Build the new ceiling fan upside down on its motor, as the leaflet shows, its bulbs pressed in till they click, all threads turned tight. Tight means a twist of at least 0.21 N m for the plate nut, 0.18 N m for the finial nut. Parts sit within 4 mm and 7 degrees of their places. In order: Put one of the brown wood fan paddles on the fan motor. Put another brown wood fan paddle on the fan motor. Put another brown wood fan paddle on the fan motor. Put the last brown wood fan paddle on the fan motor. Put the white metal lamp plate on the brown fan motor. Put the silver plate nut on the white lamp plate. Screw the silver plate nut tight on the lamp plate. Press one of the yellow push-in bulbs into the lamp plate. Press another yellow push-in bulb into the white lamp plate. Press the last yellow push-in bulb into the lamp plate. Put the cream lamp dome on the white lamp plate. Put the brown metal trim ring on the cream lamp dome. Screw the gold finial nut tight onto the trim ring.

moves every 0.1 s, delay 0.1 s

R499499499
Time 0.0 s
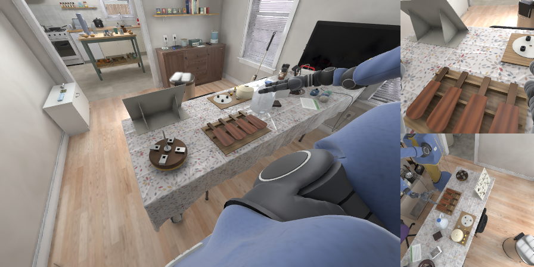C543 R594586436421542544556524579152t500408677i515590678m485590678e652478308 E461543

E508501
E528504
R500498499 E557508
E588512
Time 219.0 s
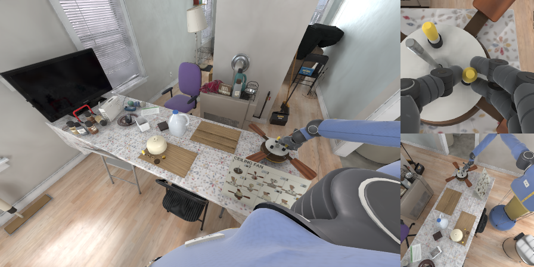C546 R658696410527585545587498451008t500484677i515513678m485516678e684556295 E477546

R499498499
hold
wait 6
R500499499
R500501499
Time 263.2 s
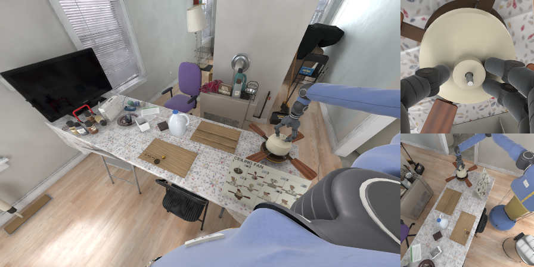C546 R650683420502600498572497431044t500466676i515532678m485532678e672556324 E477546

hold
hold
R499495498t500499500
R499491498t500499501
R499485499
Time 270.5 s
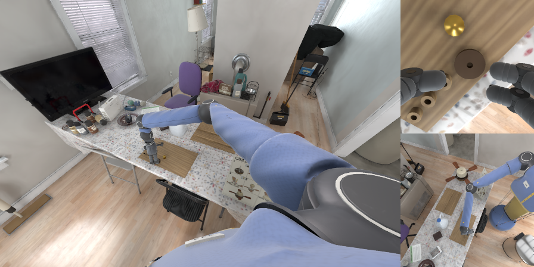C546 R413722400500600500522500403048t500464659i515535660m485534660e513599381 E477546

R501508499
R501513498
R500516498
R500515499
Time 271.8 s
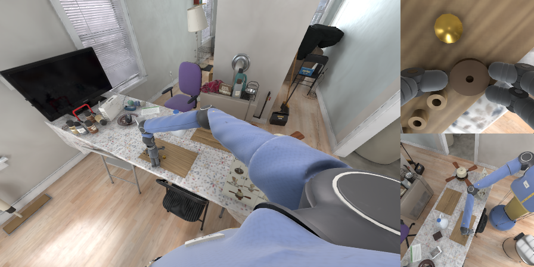C546 R414733400500600500522500403042t500468659i515532660m485532660e511605378 E477546

R500499499t500499499i500499499m500499499
Rt500501499i500497499m500498499
Rt500504497i500497498m500497498
Rt500505498
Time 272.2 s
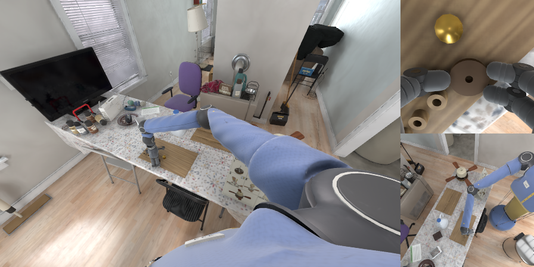C546 R414733400500600500522500403039t500469659i515531660m485530660e511605378 E477546

Ri500496499m500496499
R500496499m500497499
R500493499
R500491499m500497499
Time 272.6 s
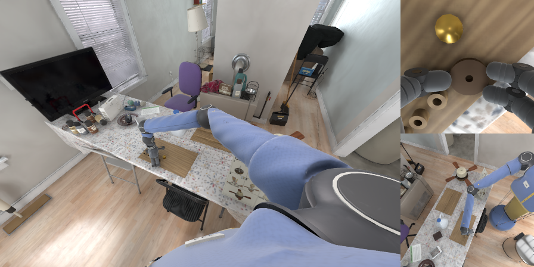C546 R414732400500600500522500403038t500470658i515531660m485530660e511605378 E477546

R500490499
R500490499
R499491499
hold
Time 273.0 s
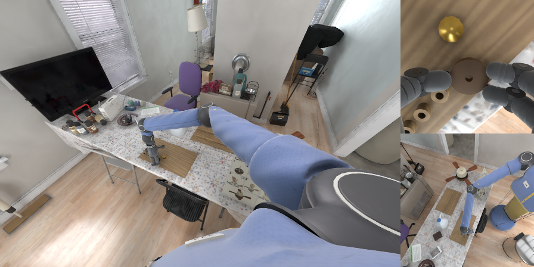C546 R414729400500600500522500403038t500470658i515531660m485530660e512603379 E477546

hold
R499498498
hold
hold
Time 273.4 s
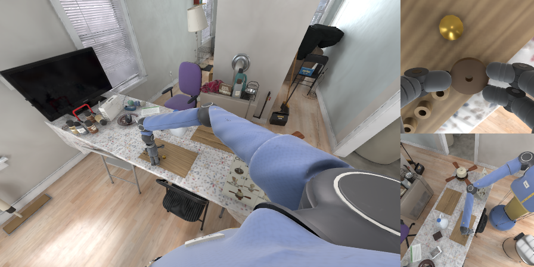C546 R414728400500600500522500403038t500470658i515531660m485530660e512602379 E477546

R500493499
R502487499
R511482500503500502500
R524479501506500503500
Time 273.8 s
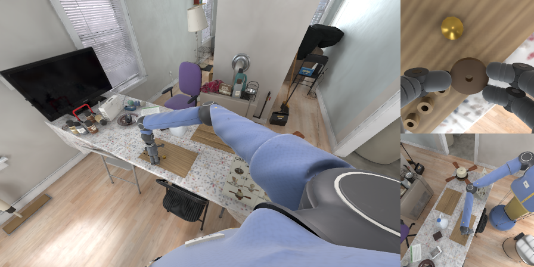C546 R415725400500600501522501403038t500470658i515531660m485530660e513601380 E477546

R538480502509500505500e555483518
R547484501511500507500e567483517
R552486501512500508500
R553486500512500508500
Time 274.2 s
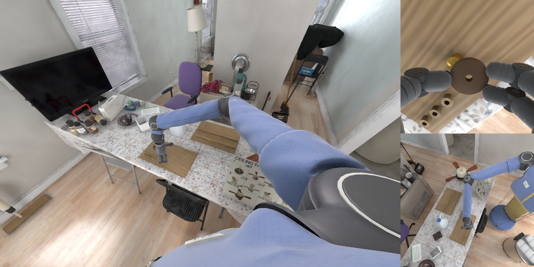C546 R429718401492599514522515404038t500470658i515531660m485530660e537594388 E477546

R553486501512500507500
R553487502511500506500
R553487502510500504500e567490494
R552487502508500503500e561489491
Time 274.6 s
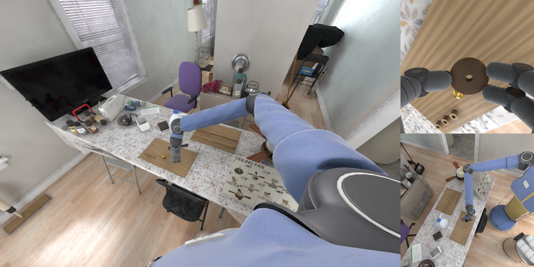C546 R455711403481592533519536409038t500470658i515531660m485530660e569592388 E477546

R552487502506500501500e558489489
R553488502504500499500e553488488
R552487503503501498500e549486488
R552487504502501497500e545484487
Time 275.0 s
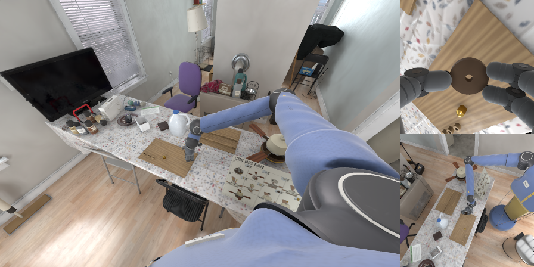C546 R478706405480589541518544412038t500470658i515531660m485530660e593586384 E477546

R552487504501501496500
R552488503501501495500
R552488502500501495500
R553487503500501495500e539483482
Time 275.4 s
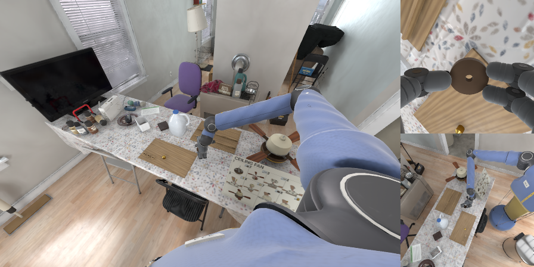C546 R501701407486589543519545413038t500470658i515531660m485530660e612580378 E477546

R552487503500501495500e538483481
R552487503501502495500e538485479
R552488503501502495500e537487477
R552488504501501495500e537486475
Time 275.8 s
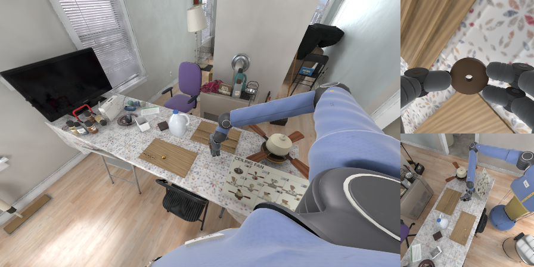C546 R525696409492590544521544413038t500470658i515531660m485530660e629572370 E477546

R552487503500501495500
R552487503500501495500
R552487503501501495500
R552487503501501495500
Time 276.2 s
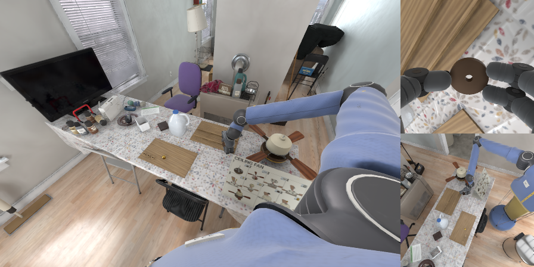C546 R548691411499590544523543413038t500470658i515531660m485530660e645567358 E477546

R552487503501501495500
R552487503500502495500
R552487503500502496500
R552487503501501496500
